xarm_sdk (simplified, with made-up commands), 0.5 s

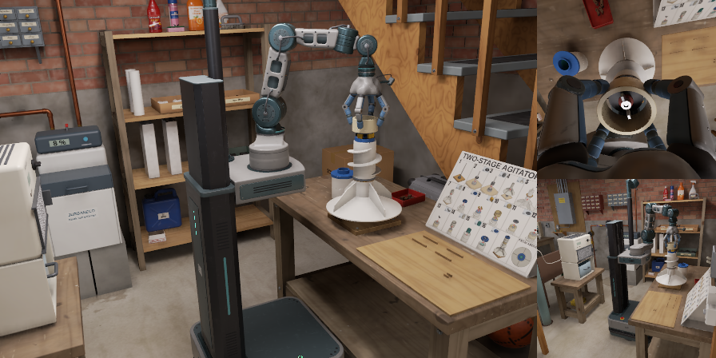R 413 -57 379, 0 1 -100, -80 -60 0, 82, tips 0 -50 157, 50 0 157, 0 51 157, -51 0 157. Base. Camera -532 -1426 712, 36 88 -31, 92 -39 -5
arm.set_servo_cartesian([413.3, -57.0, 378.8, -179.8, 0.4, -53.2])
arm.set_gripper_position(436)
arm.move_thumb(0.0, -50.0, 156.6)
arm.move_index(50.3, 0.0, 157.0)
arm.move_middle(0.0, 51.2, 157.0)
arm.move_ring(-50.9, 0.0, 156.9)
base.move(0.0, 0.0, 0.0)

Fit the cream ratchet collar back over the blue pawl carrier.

arm.set_servo_cartesian([413.9, -57.3, 340.4, -179.8, 0.1, -53.3])
arm.set_gripper_position(358)
arm.move_thumb(0.0, -32.9, 153.3)
arm.move_index(23.8, 0.0, 149.6)
arm.move_middle(0.0, 23.5, 149.6)
arm.move_ring(-23.3, 0.0, 149.5)
